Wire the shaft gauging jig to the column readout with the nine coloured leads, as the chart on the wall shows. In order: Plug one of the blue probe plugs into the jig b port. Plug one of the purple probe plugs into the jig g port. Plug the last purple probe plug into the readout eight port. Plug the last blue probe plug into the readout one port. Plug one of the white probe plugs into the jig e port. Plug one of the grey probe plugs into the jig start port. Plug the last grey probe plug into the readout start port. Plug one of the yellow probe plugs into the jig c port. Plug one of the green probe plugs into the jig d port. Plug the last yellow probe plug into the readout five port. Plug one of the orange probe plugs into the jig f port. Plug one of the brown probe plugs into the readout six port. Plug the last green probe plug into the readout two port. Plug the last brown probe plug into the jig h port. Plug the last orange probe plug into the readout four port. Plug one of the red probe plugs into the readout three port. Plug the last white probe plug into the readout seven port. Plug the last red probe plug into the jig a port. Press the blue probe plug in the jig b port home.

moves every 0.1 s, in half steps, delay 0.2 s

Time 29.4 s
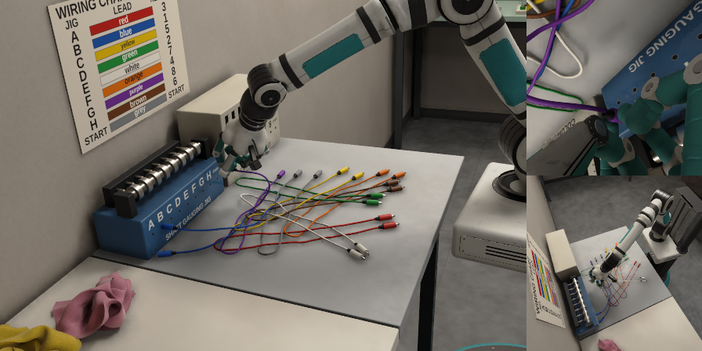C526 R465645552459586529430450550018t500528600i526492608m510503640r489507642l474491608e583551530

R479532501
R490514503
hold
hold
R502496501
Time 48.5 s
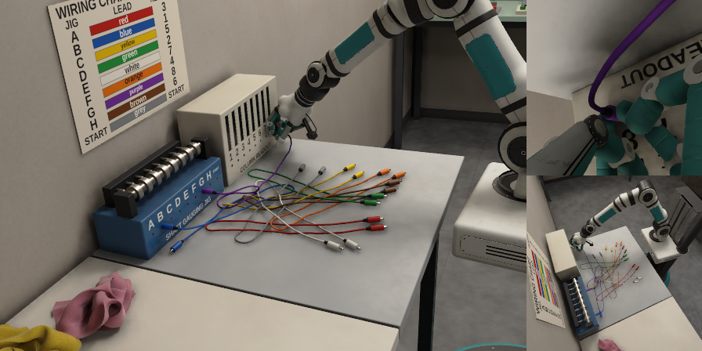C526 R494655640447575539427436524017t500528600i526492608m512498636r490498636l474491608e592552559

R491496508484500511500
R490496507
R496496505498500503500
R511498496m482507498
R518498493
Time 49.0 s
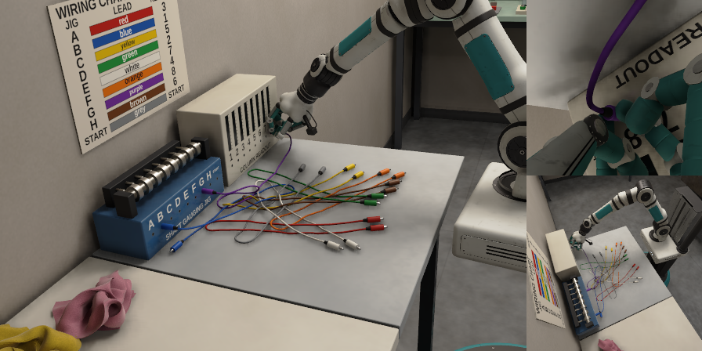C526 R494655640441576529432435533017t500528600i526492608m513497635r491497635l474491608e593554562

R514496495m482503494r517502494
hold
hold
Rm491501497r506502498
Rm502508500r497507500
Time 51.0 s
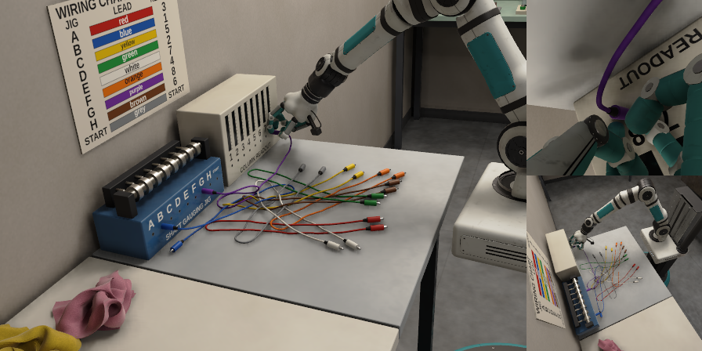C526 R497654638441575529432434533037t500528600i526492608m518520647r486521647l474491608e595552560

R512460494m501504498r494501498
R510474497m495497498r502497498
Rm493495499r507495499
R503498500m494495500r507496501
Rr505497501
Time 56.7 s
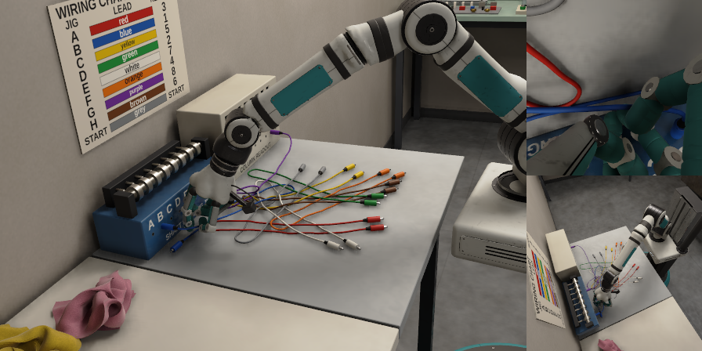C526 R446662526450587499413450498016t500528600i526492608m507507647r493507647l474491608e568562527

R513508503500514500500
R522506504500526500500
R526506505500532500500
R528504506501534498500
R529504505500534497500
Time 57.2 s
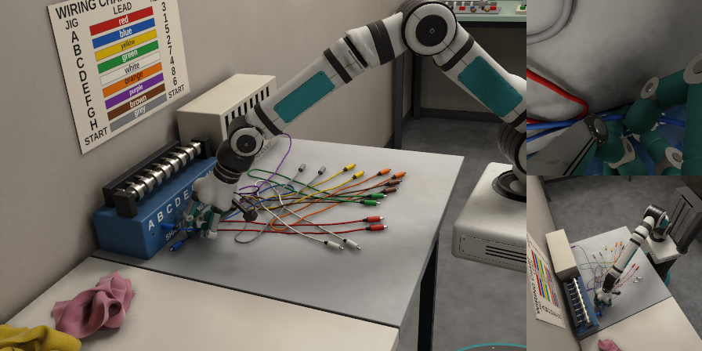C526 R447664526449586504414449507018t500528600i526492608m508511649r494508647l474491608e569561526

R528504503500534497500
R528504506501534498500
R525502507501530498500
R519492505501520498500
R510482503
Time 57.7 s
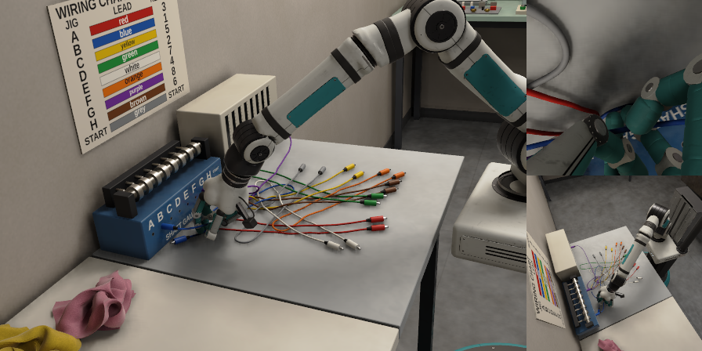C526 R454664527453586518420449532019t500528600i526492608m508512649r494508647l474491608e572559523

R504472501
R503472500
R503480500
hold
hold
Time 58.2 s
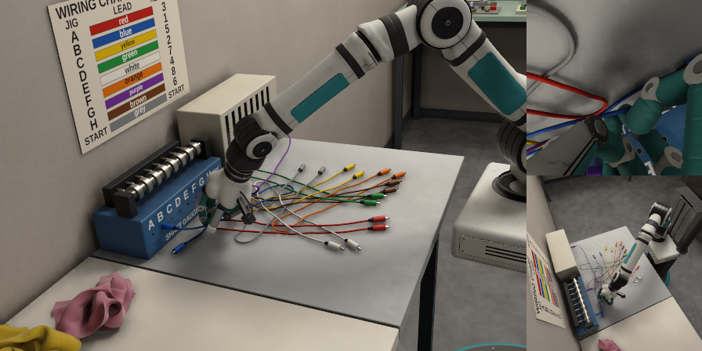C526 R456660528455586523423450539016t500528600i526492608m507508648r494506647l474491608e574558522

hold
R484500495500492500500
R464502490500486500500
R460508487500488500500
R465512483
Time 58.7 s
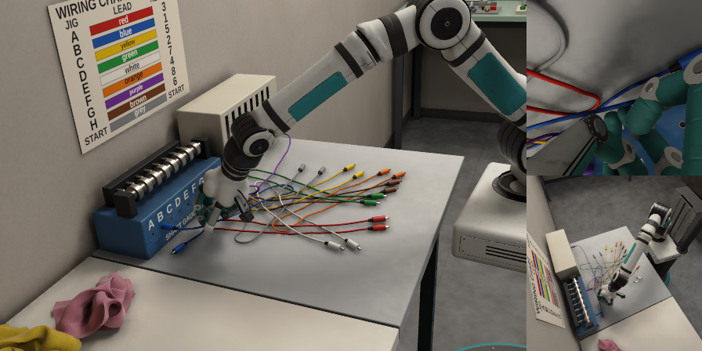C526 R452660526454586521421450535016t500528600i526492608m507508648r494506647l474491608e571559522

R477516487
R490516493
R500512497
R504508498
R515504494
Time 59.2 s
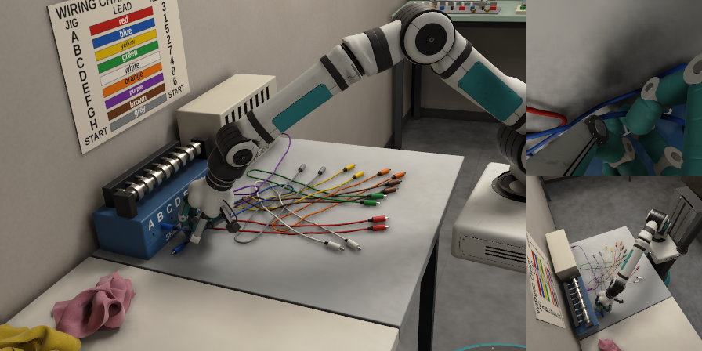C526 R446664523454586519420450533016t500528600i526492608m507508648r494506647l474491608e566564521

R526500489
R531500486r502500500
R529500485r503500500
R529500485
R531500486r504498499
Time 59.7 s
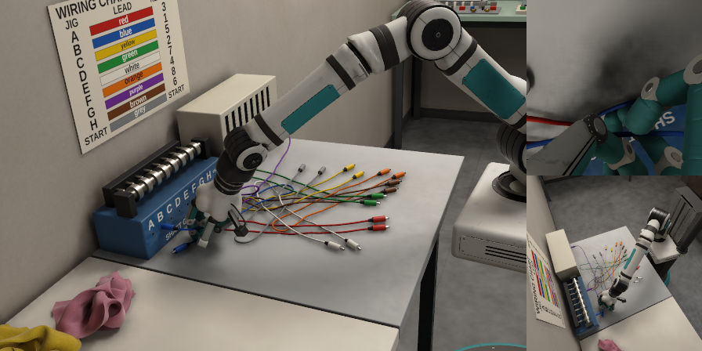C526 R450665521453586519420449533016t500528600i526492608m507509648r494507647l474491608e568562520

R531500486r505496497
R531500486r505494496
R534500486r505493495
R535500484r502496497
R532500484
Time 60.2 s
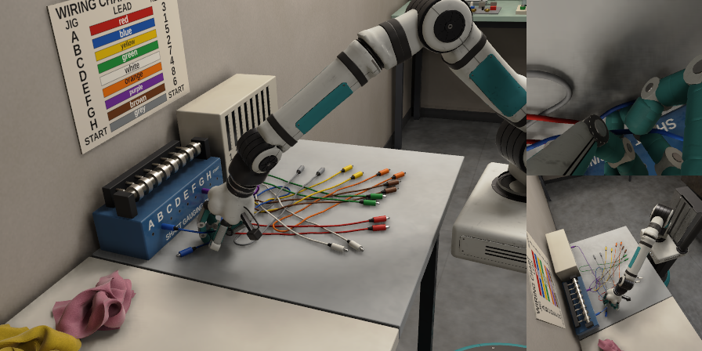C526 R457665517453586520420450533017t500528600i526492608m508511649r495507647l474492608e573559519

R529498485r499500500
R519488492r498502502
R506476499r497503502
R500466503r498502501
R499464504
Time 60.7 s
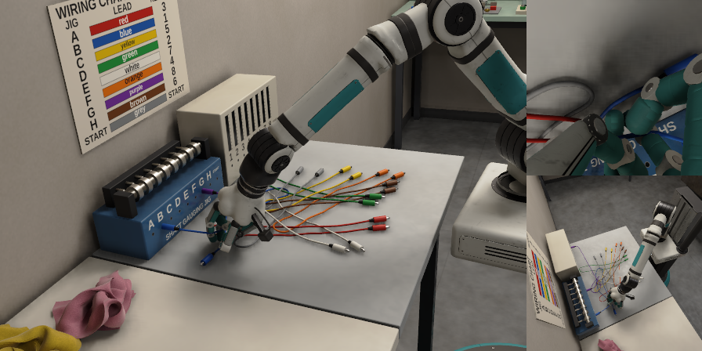C526 R462663514454587520420450534019t500528600i526492608m506518650r496506646l474491608e577556518

R500474503
Rr501500500
hold
hold
hold
Rm502497499r498504500
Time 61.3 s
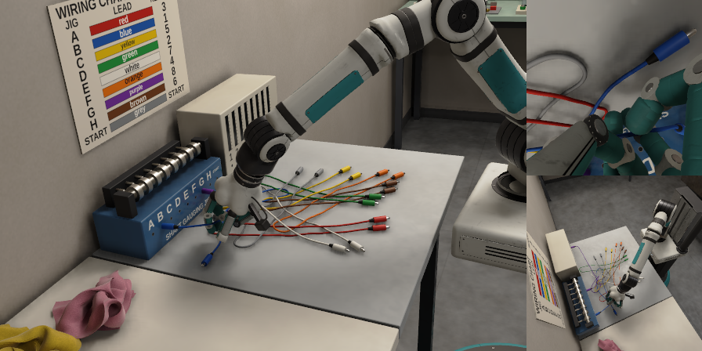C526 R461658515454587519420450533018t500528600i526492608m506514649r495506646l474491608e578555519

Rm507505500r496507501
hold
Rm507505500r495507500
Rm507504500r495507500
Rm505502499r495507500
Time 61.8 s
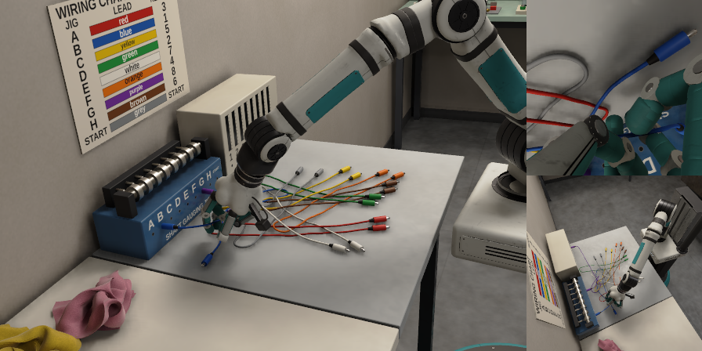C526 R461658514454587519420450533027t500528600i526492608m510519649r491512647l474491608e579554519

Rm503500498
hold
hold
R494484505r499501500
R486472509m502500500
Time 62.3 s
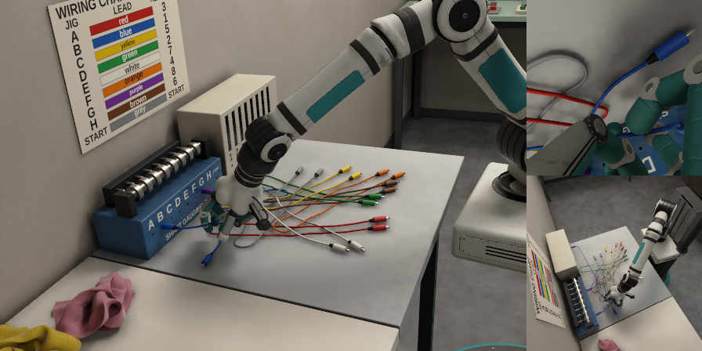C526 R461658514454586519420450533034t500528600i526492608m512520647r486519647l474491608e579554519

R483460509
R487454507500498500500
R495462504500488500500
R503476500500474500500
R505486496500460500500
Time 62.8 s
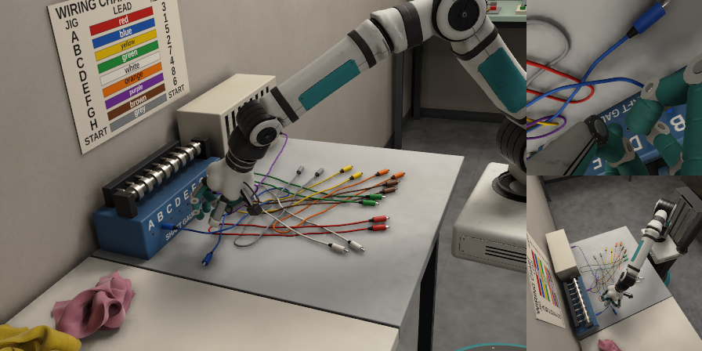C526 R457649516453587518419450530035t500528600i526492608m514520647r486520647l474491608e579554520

R506492495500450500500
R505496494500446500500
R505496494500448500500
R504496491499448502500
R504498491499446502500
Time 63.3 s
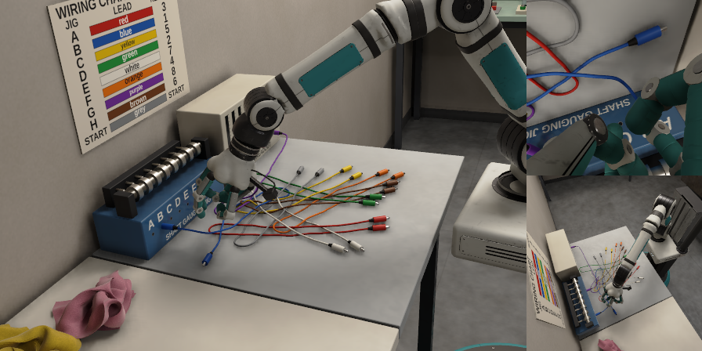C526 R458647514450587499413450496035t500528600i526492608m514520647r486520647l474491608e582552523

R503498490500444500500
R500498490500442500500
R500500487500438500500
R498502486500434500500
R497502485500434500500
